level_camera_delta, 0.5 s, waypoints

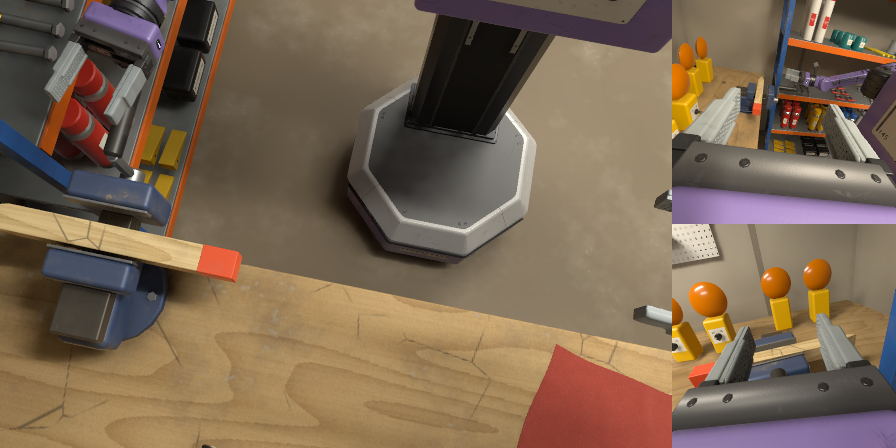R -313 733 335, -37 -6 -93, -93 -2 37, 71. L 285 540 99, -96 7 29, 29 -1 96, 94. Camera 1837, 0 97 23, 100 0 0

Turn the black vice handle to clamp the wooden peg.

R518561501505480496500 L500500499500500500500
